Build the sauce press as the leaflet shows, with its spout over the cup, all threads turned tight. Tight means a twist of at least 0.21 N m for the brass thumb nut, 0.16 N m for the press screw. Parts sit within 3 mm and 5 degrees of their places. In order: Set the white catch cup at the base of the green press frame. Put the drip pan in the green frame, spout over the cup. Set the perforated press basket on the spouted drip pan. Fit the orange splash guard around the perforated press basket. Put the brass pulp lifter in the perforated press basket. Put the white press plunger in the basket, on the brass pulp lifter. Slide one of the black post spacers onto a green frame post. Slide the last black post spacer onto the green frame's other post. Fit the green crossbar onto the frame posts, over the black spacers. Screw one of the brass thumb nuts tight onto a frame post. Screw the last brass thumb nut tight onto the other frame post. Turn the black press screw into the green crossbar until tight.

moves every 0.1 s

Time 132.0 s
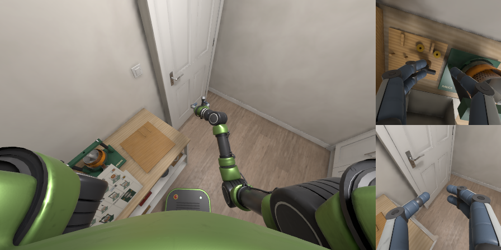C559 R523660388500549587600499501033t500474645i512524647m488525646e556656258 L303705289494600503545500589046t500532646i512469647m488469647e381628257 E502558

R501534499e500529499 L501533499e497525501
R501532499e500529499 L501531499e498526500
R501528499e500528500 L501528499e499528500
R501528499e500528500 L501528499e500528500
R502527499e500528501 L502527499e500528500
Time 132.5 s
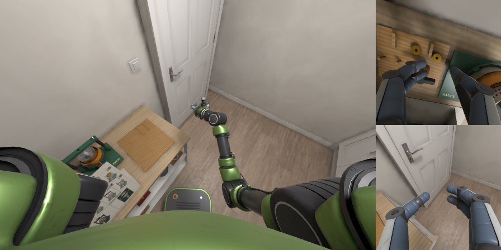C559 R523661388500549587600499501033t500474645i512524647m488525646e556656257 L303707289494600503545500589046t500532646i512469647m488469647e381627257 E502558

R501528499e500528500 L502528499e499527500
R501527499e500528500 L501527499e499527500
R501527499e500528501 L501527499e499528500
R501527498e500529501 L501526499e500528500
R501525499e500528501 L501524499e501529500
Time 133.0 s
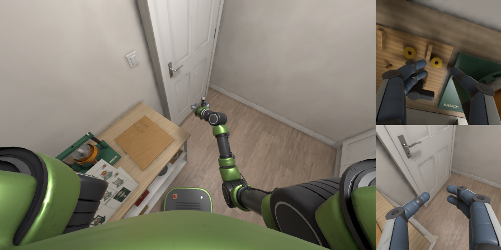C559 R523661388500549587600499501033t500474645i512524647m488525646e556656257 L303707289494600503545500589046t500532646i512469647m488469647e381627257 E502558

R501520499e499526502 L501519499e502528500
L501511499
hold
hold
hold
L502504499t500497500i500503500m500503500
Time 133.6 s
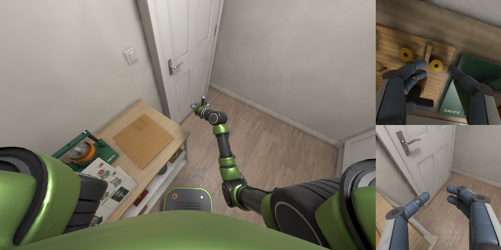C559 R523659388500549587600499501033t500474645i512524647m488525646e556657258 L303705289494600503545500589046t500532646i512469647m488469647e381629257 E502558

L502509499500499501500t500497499i500503499
L502512499t500489497i500509498m500508498
L501511499t500497499i500502499m500502499
L501507500t500490498i500508499m500508499
L501503500t500502501i500498501m500498501
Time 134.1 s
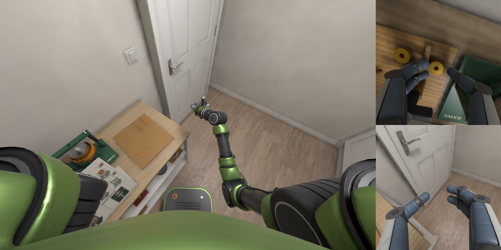C559 R523659388500549587600499501033t500474645i512524647m488525646e556657258 L303709289493600503544500590033t500525644i512475646m488475646e381628257 E502558

L503501502t500496500i500503500m500503500
L504500505t500505502i500498501m500497501
L505499507
L506499508t500504501
L506499508i500499500
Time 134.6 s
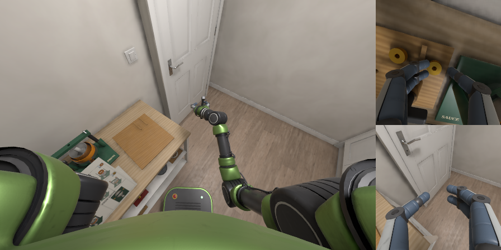C559 R523659388500549587600499501033t500474645i512524647m488525646e556657258 L304710291493600503544501590036t500527646i512475647m488474647e382629258 E502558

L505499507
L504499505
hold
L501500499
L500502496
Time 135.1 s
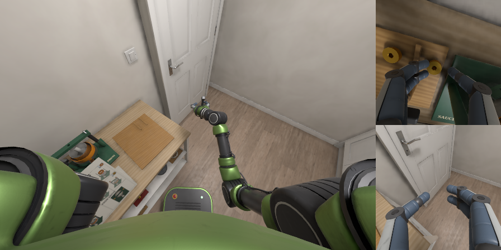C559 R523659388500549587600499501033t500474645i512524647m488525646e556657258 L305710293493600503544501590036t500527646i512474646m488473647e383630259 E502558

L499503495
L500505496
L500504498
L501504499
hold
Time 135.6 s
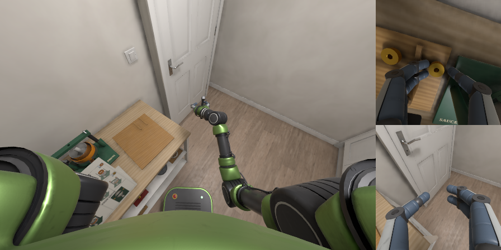C559 R523659388500549587600499501033t500474645i512524647m488525646e556657258 L305712292493600503544500590036t500527646i512474646m488473647e381629258 E502558

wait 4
L501499499
L501500499
hold
hold
hold
Lt500496500i500504500m500504500
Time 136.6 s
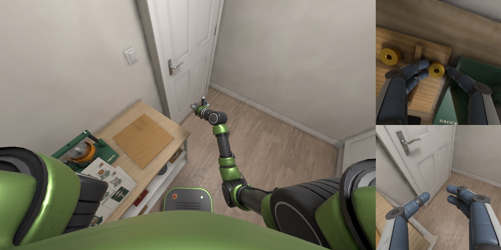C559 R523659388500549587600499501033t500474645i512524647m488525646e556657258 L305712292493600503544500590036t500527645i512474646m488474647e381628259 E502558

Lt500495500i500505500m500505500
Lt500495500
Lt500495500i500505500m500505500
Lt500495500i500505500m500505500
Lt500495500i500505500m500505500
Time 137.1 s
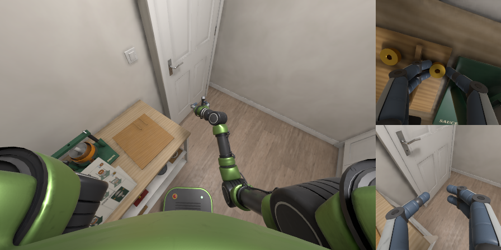C559 R523659388500549587600499501033t500474645i512524647m488525646e556657258 L305712292493600503544501590025t500521646i512479647m488479647e381628259 E502558

Lt500501500i500499500m500505500
Lt500498499i500502499m500501499
Lt500494498i500505499m500503499
Lt500490497i500507498m500505498
L501497499t500490497i500508498m500506499
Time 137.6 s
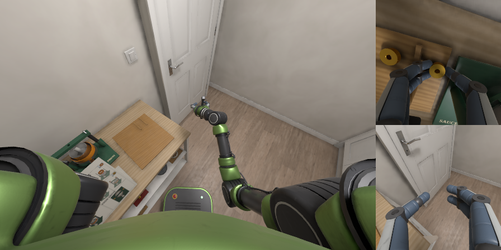C559 R523659388500549587600499501033t500474645i512524647m488525646e556657258 L305712292493600503544501590022t500519645i512480647m488480646e381628259 E502558

L500488497m500507498
L499477495
L496470490501501500500
L495470487
L496478489
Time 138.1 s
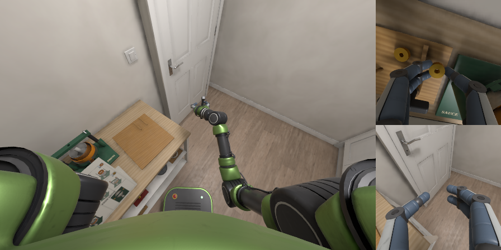C559 R523659388500549587600499501033t500474645i512524647m488525646e556657258 L304705290493600503545500589021t500519645i512480647m488480646e383630257 E502558

hold
R501500499
hold
hold
hold
R501497498 L501497498
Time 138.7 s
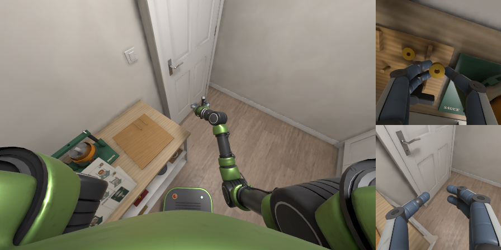C559 R523660388500549587600499501033t500474645i512524647m488525646e556657258 L303702289494600503545500589021t500519645i512480647m488480646e382630256 E502558

R501493498e500494500 L501492498e498492500
R501486499e500486501 L501485499e498485501
R501478499e500478501 L501477499e498477501
R501470499e500474502 L502470499e499473501
R502465499e499472502 L502465499e500472500
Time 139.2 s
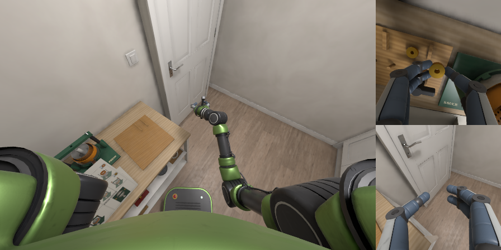C559 R523659387500549587600499501033t500474645i512524647m488525646e556657258 L303701289494600503545500589021t500519645i512480647m488480646e383630256 E502558

R501467499e500471502 L502466499e499471500
R501468499e500471502 L501467499500500500500e499470501
R501471499e500472501 L501470499e498470501
R501471499e500472501 L501471499e498471501
R501473499e500473500 L501472499e498471501
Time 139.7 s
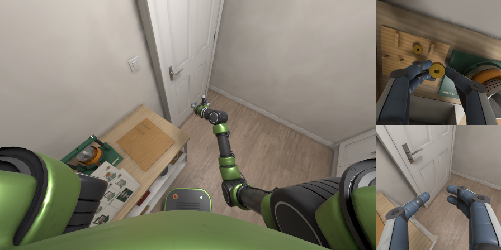C559 R523658388500549587600499501033t500474645i512524647m488525646e556657258 L303700289494600503545500589021t500519645i512480647m488480646e383630256 E502558

R501472498e500473500 L501471499e499471501
R501472498e500473500 L501471499e499471500
R501472498e500473500 L501471499e499471500
R501473499e500473501 L501472499e499471500
R501476499e500473500 L501475499e498471501
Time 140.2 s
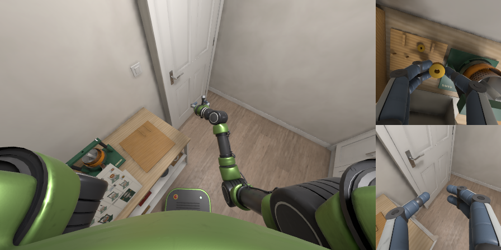C559 R523658387500549587600499501033t500474645i512524647m488525646e556657258 L303700289494600503545500589021t500519645i512480647m488480646e383630256 E502558

R502481499e500475499 L501480499e497472501
R502488499e500483499 Le498480501
hold
R501498499
hold
hold
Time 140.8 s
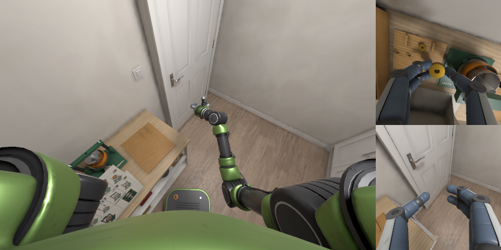C559 R523660388500549587600499501033t500474645i512524647m488525646e556657258 L303702289494600503545500589021t500519645i512480647m488480646e382630256 E502558

L503492510500494500500
L505488522499488500500
L510483534499482500500
L514481540499479500500
L520480541499478499500
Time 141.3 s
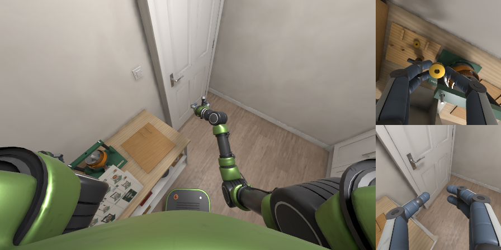C559 R523659388500549587600499501033t500474645i512524647m488525646e556657258 L306697300494600500526501596021t500519645i512480647m488480646e387634260 E502558

L525481541499477499500
L531483540499477499500
L537485539499477499500
L543487538499477500500
L548489537500477501500
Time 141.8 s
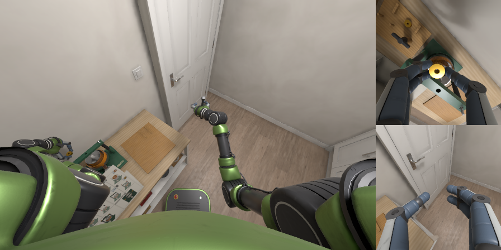C559 R523659387500549587600499501033t500474645i512524647m488525646e556657257 L319691316495600497494503600021t500519645i512480647m488480646e400642265 E502558

L553490537500478501500
L556489536501478501500
L557488535501478501500
L556487533501478501500
L551488530501479501500
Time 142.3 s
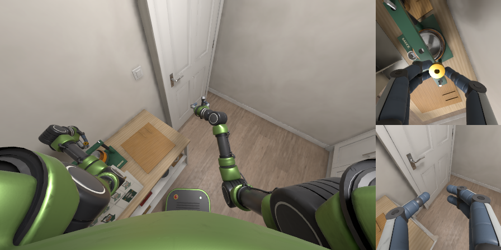C559 R522659387500549587600499501033t500474645i512524647m488525646e556657257 L341687331495600495464502593021t500519645i512480647m488480646e417650267 E502558

L543491526501481502500
L531500518501486501500
L520507511501491501500
L510508505
hold
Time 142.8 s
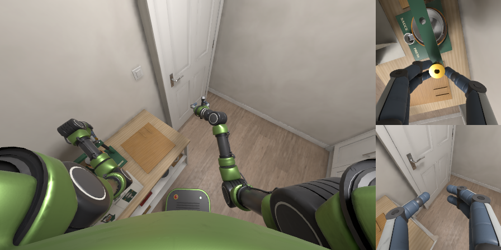C559 R522659387500549587600499501033t500474645i512524647m488525646e556657257 L351688337494600496449501586021t500519645i512480647m488480646e424653267 E502558

L502501499
hold
hold
L501500498500500501500
L501503498
L501507498
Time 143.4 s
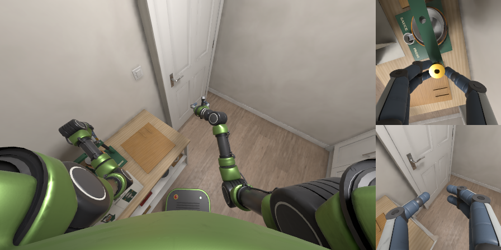C559 R522659387500549587600499501033t500474645i512524647m488525646e556657257 L351689337493600495449500586021t500519645i512480647m488480646e425653266 E502558

L501510499500500501500
L501513499
L501514499
hold
Lt500492497i500509497
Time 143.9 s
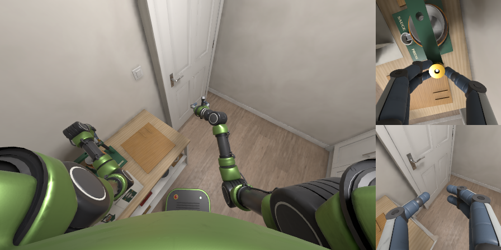C559 R522659387500549587600499501033t500474645i512524647m488525646e556657257 L351695337493600495449500586021t500519645i512480647m488480646e426653266 E502558

L501501499
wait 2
Lt500494498i500506498m500505499
L501499499500500499500t500498500i500502500m500502500
L501499499501500498500t500501500i500499500m500499500
L501500499503500496500t500502500i500498500m500498500
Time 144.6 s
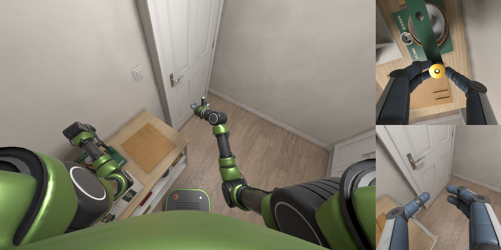C559 R522659387500549587600499501033t500474645i512524647m488525646e556657258 L351695337494600496449501586024t500520646i512479647m488479647e426653266 E502558

L500500498504500495500t500503500i500497500m500496500
L498500497504500495500t500503500i500497500
L486499490i500497500m500498500
L479499483t500502500i500499500
L497499482t500502500
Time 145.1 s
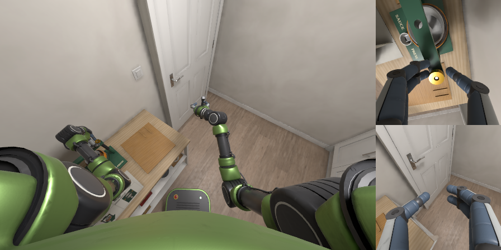C559 R522659387500549587600499501033t500474645i512524647m488525646e556657257 L347695334499600500449500586031t500524646i512476647m488476647e423652265 E502558

L523499489500500499500
L537499510
L532498529
L508499530t500493499
L478498518t500495499
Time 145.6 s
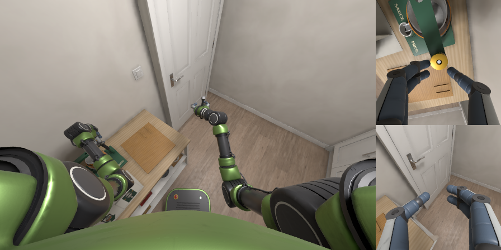C559 R522659387500549587600499501033t500474645i512524647m488525646e555657257 L354695340500600499449500586033t500525646i512475647m488476647e426653265 E502558

L464498492t500499500
L467499471
L494500468i500511498
L521499480i500505499
L537500506i500501500
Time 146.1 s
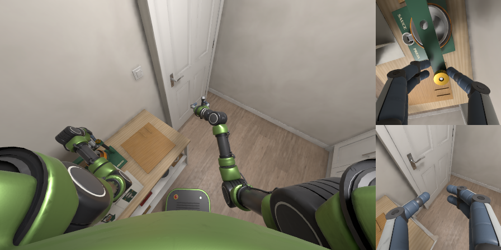C559 R523659387500549587600499501033t500474645i512524647m488525646e557657258 L351695333500600500449500586035t500528646i512477647m488476647e425653264 E502558

L533498527
L509499529
L479498518t500495499
L464499492t500498499
L466499470i500504499
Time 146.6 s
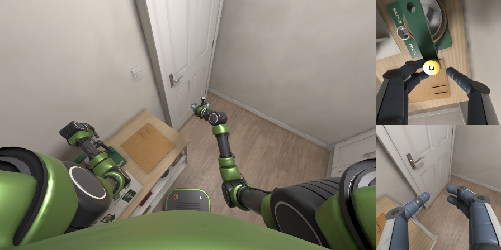C559 R522660387499549587600499501033t500474645i512524647m488525646e554657257 L348695339501600499449501586037t500524645i512469648m488473647e421652268 E502558

L493500468i500511498
L521499480t500501500m500506499
L537500506i500501499
L533498527m500501500
L509499529t500494499i500499500
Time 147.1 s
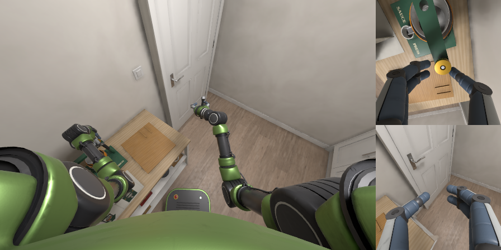C559 R523659388500549587600499501033t500474645i512524647m488525646e556657258 L356695338500600500449500586034t500527646i512476646m488476647e428654264 E502558

L479498518
L464499492t500498500
L466499470
L493500468i500511498
L520500480t500501500i500505499
